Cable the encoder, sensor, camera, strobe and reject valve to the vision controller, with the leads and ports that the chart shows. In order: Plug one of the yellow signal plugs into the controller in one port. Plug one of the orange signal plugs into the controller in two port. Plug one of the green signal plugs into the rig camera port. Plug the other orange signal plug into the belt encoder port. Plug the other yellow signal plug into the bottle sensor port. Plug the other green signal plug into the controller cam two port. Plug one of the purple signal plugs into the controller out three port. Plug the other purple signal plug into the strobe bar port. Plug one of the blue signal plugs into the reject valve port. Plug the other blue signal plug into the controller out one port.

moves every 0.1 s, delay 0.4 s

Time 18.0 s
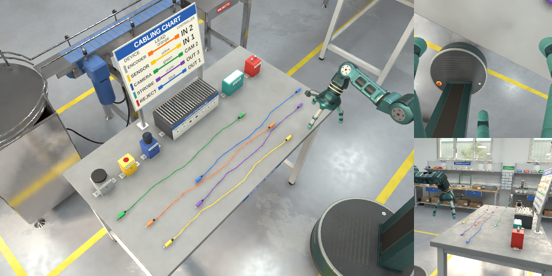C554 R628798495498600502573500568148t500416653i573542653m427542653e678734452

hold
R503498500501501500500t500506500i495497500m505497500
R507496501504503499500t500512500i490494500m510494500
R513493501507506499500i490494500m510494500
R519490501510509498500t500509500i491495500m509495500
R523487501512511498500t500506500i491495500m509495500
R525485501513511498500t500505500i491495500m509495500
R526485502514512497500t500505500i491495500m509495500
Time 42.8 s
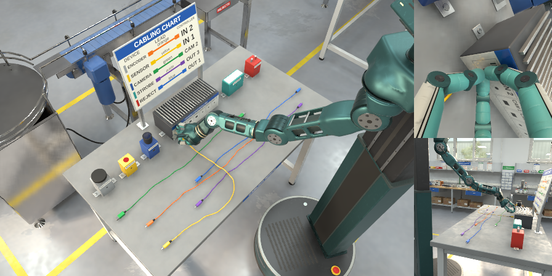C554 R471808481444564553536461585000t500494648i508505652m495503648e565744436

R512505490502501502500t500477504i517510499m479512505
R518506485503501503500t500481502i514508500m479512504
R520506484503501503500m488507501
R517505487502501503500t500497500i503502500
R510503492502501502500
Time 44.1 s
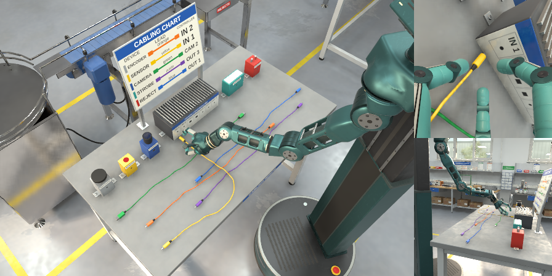C554 R480811474442558558540459582043t500470652i525515652m474515652e579756427

R490512510500499500500t500505500i496497500m504498500
R493508507t500505500i496498500m504498500
R496504504t500505500i496498500m504498500
R499503501t500504500i496497500m504498500
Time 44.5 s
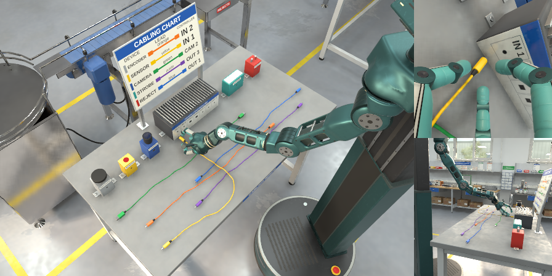C554 R478814476441557557540459582038t500473652i524514652m476514652e575754430

Rt500504500i496497500m503498500
Rt500504500i496497500m503498500
Rt500504501i495497500m503498501
R500502499t500504501i495497500m503498501
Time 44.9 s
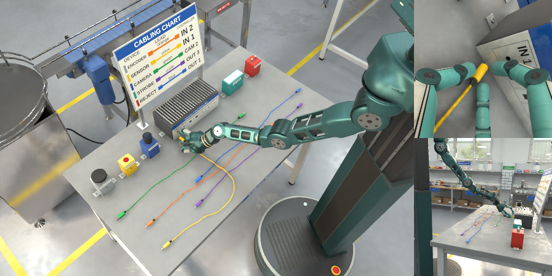C554 R475818479440557557539459582024t500481652i519511653m482510652e568747434

Rt500502500i495497500m503498501
R500503500t500499500i495497500m499501500
R500504500i495497499
R500505500i495497500
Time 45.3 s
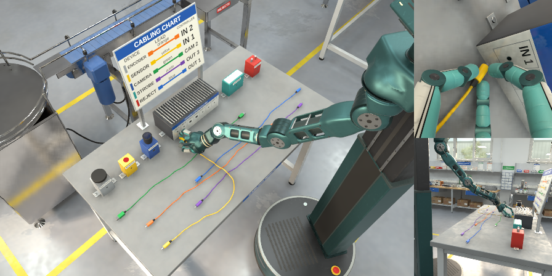C554 R474818479440557556539459583015t500485653i514508653m486508652e568747435

R500506500t500499500i495497500
Rt500505497i494496496m506497497
R500507499t500516491i481489485m520489488
Rt500526484i471483472m531482476
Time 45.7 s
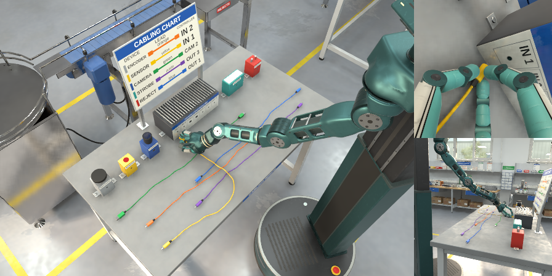C554 R474818479440556557539459582009t500486652i508505652m486508652e567746435

Rt500528482i469482469m533481473
hold
Ri471483472
Ri490494493
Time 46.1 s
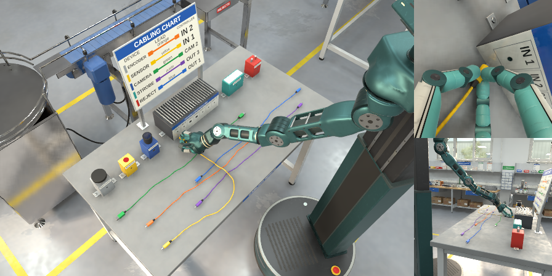C554 R474818479440556557539459582004t500487651i505503651m488507651e566745435

Ri513508507
Ri514508507
Rt500524484i508504504
Ri499500500
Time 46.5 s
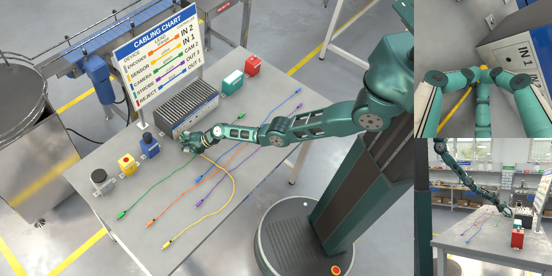C554 R474818479439555557539459582000t500490650i502501649m489506650e566745435

hold
hold
hold
hold
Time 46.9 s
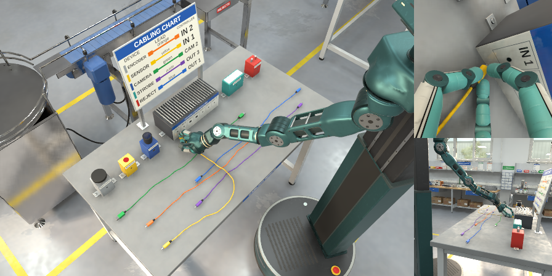C554 R474818479440556557539459582007t500491650i512507654m489506650e566745435

hold
R504501496
R506493493
R505483493499501499500
R503475495499501499500
R503479496499501499500
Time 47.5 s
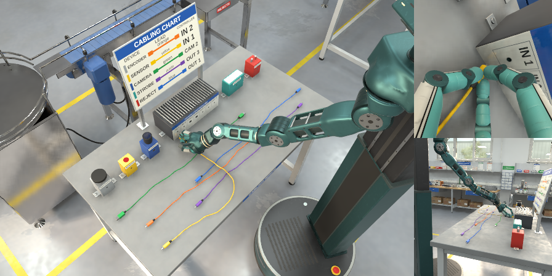C554 R474818479440556557539459582004t500491650i508505653m489506650e566745435

R501485498
R500492500500501500500
hold
hold
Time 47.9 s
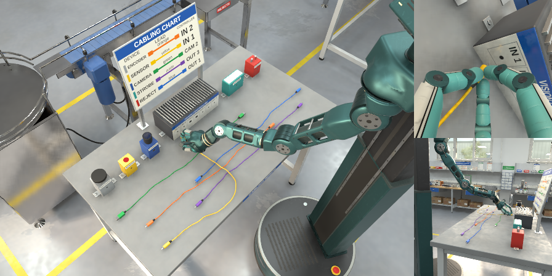C554 R476813477441558556539459583004t500492649i508505653m489506651e574752431

hold
R500500500
R498500501
R496500503499500499500
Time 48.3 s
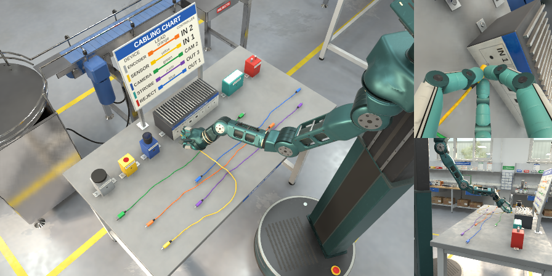C554 R476808476442559557540460582004t500492649i508505653m489506651e575753430

R495500503499499499500
R496501503
R497501504
R496499504499500499500
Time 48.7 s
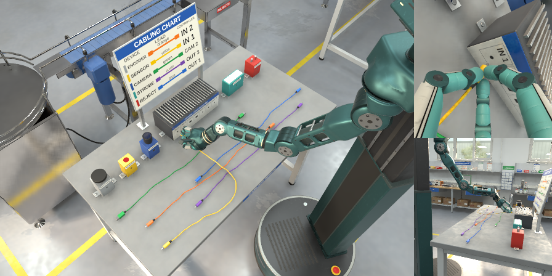C554 R476808476442559557540460582004t500492649i508505653m489506651e575753430

R496499503
R496500503
R496500503
R495498504
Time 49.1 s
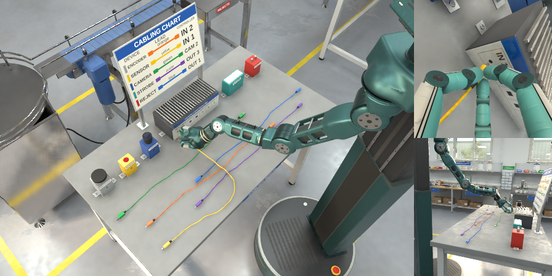C554 R474808478442560556539460583004t500492649i508505653m489506651e572751432

R495498505
R494498506
R493498507501500501500
R492497508
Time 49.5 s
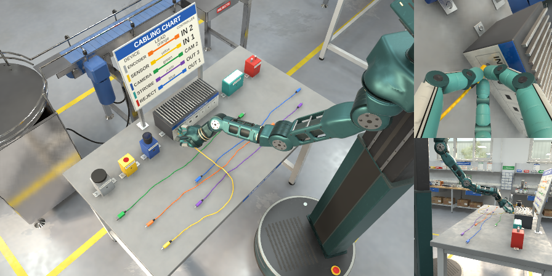C554 R473808479443561555538461584004t500492649i508505653m489507651e569748433

R491496509
R490496510
R492498509
hold
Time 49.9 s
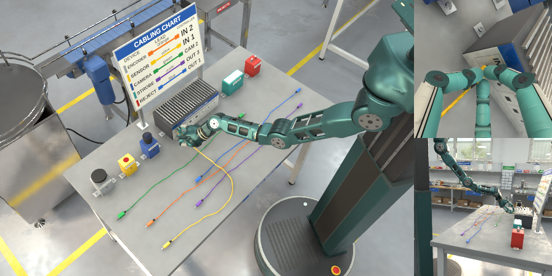C554 R472809480443562555538461584004t500492649i508505653m489507651e567747435

hold
R498498503t500512494m518490489
R502498498t500499500m501500500
R505494494i501501500m499500500
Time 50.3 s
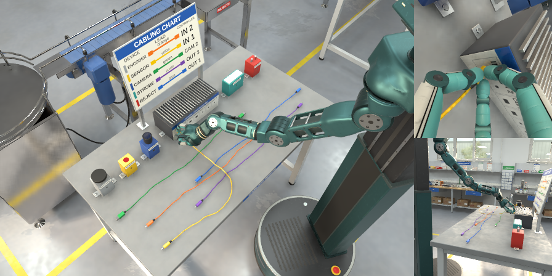C554 R471808481443562554538461584004t500492649i508505653m489507651e566745436

R511488491500501500500t500498500i502501500m498501500
R524484489499504500500t500497500i503502500m497502500
R535482491499507499500t500489502i511506500m492505501
R543485495499510498500t500483502i515508499m487507501
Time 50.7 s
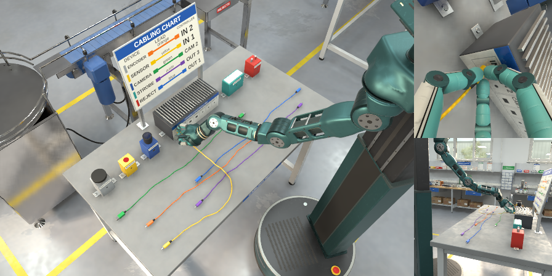C554 R472808481443561555538460584004t500492650i508505653m489507651e568747435

R547488499499513498500t500484502i514508499m488507501
R549490500498514499500i509505500m493504501
R551490500498514499500t500495501
R551490501499513499500
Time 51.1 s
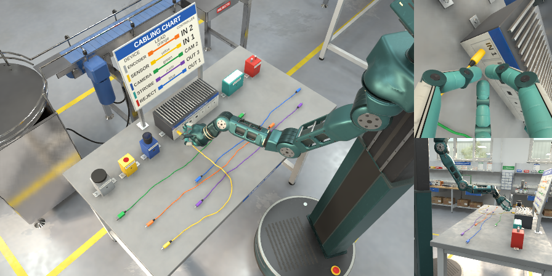C554 R481802477446562557542461582012t500488650i512507653m486508651e579756429

R551490501500513499500
R550490501500514499500
R549490500500513499500
R548491500501512500500
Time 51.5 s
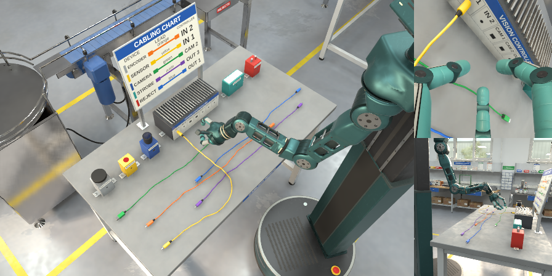C554 R503797476459565564557463574040t500472652i525514652m475514652e594763421

R546491501501512500500
R540492501501511500500
R532494500501509500500
R523496500501506499500
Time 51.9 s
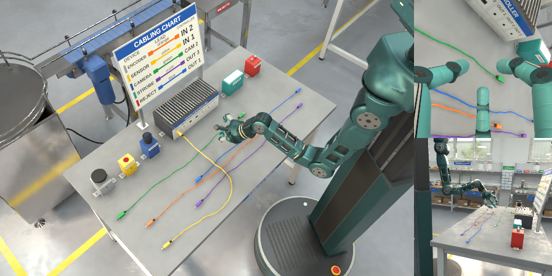C554 R525792476472566570569463562041t500471652i525515653m475514652e608767415

R515497501501504499500
R508498501
R503499500500501500500
hold
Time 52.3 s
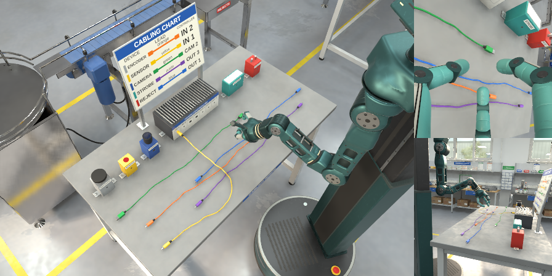C554 R542789476482565574577463551041t500471652i525515653m475514652e619767408

hold
B501500499
B507500494
B517500485
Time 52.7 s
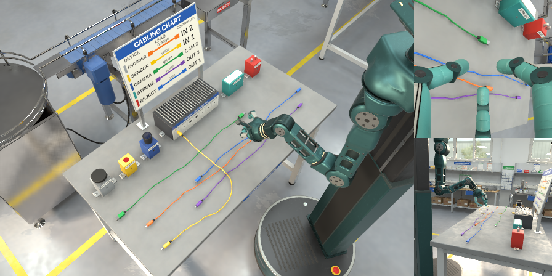C554 R548787476486564575580462547041t500471652i525515653m475514652e621767407

B529499475
R496502500 B541499466
B550498459
B557498452
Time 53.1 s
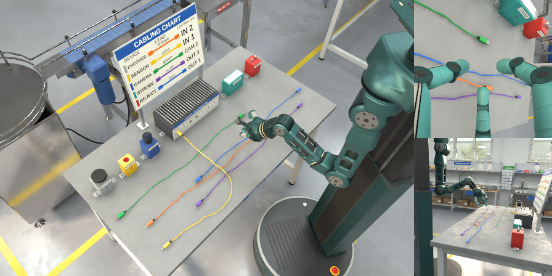C554 R547787477487564575580462546041t500471652i525515653m475514652e620767407

B561497449
B563497447
B562497448
B559497451
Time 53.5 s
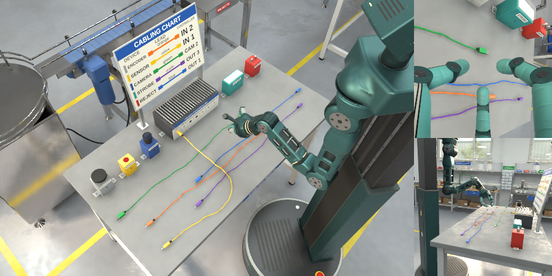C554 R537787482494564576584462538041t500471652i525515653m475514652e603767405

B554497455
B546498462
B536499471
B524499481
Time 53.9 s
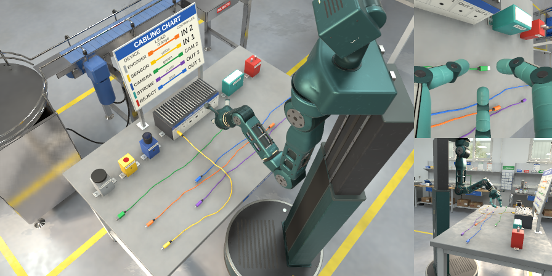C554 R520788493508564576590462523041t500471652i525515653m475514652e575767406

B513499490
hold
R502499499
R501499499
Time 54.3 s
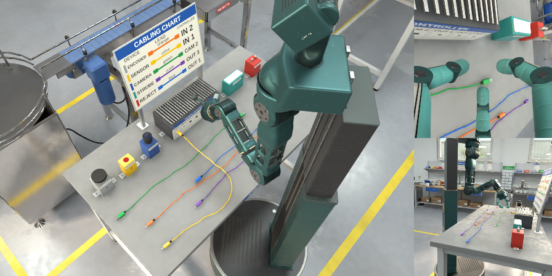C554 R511788501516564575591461513041t500471652i525515653m475514652e554767409

hold
hold
hold
hold
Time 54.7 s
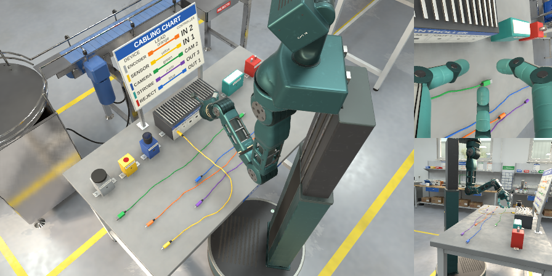C554 R510787502517564575592462512041t500471652i525515653m475514652e550767410

hold
R501501500
R500506500e500506500
R499514500e500515500
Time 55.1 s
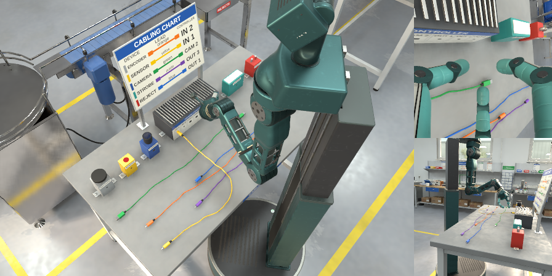C554 R510788503517564575592462512041t500471652i525515653m475514652e550767410

R499520500e500520500
R500520500e500521500
R500516500e500518500
R500508500e500510500
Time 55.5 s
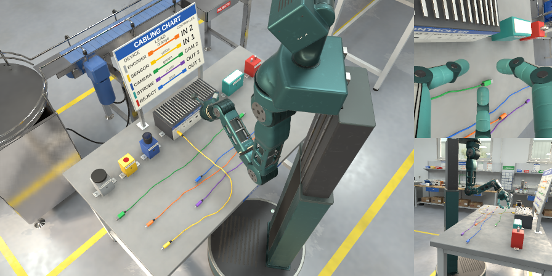C554 R510790503517564575592462512041t500471652i525515653m475514652e551768410

hold
hold
hold
hold
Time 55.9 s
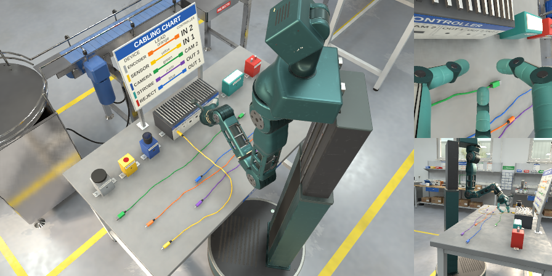C554 R510798503517564575592462512041t500471652i525515653m475514652e551777410

R508500498500502500500
R517500496500505500500
R527500494499508500500
R536500493499511500500
R542501492500512500500
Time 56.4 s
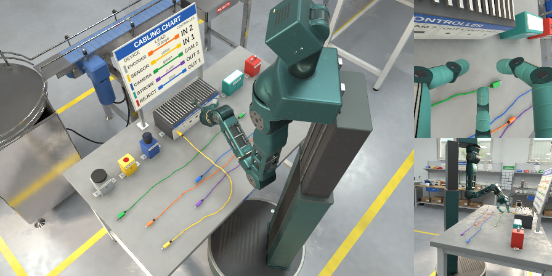C554 R510797503517564575592462512041t500471652i525515653m475514652e550777410

R545502491500513500500
R547503490500514500500
R547504490501515499500
R547506491501515498500
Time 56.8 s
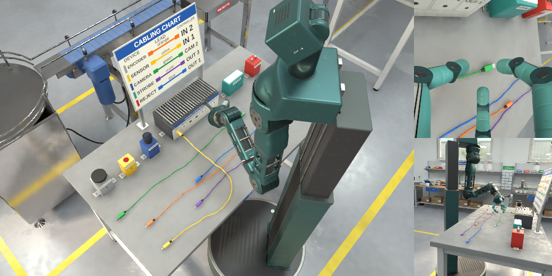C554 R524798500527565571593462500041t500471652i525515653m475514652e553777405

R545508491502514498500
R543511492502514498500
R539513493502513498500
R529517497502511498500
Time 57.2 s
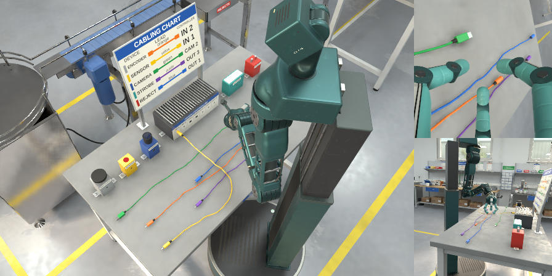C554 R545799495541565564590462480041t500471652i525515653m475514652e554775394

R518520501501508498500
R510518503501505498500
R505514503501503499500
R501508502
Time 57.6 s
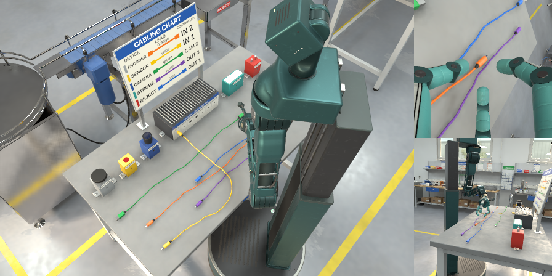C554 R564804491555562556584461462041t500471652i525515653m475514652e549773388

hold
hold
hold
R505500504t500505500i495497500m504497500
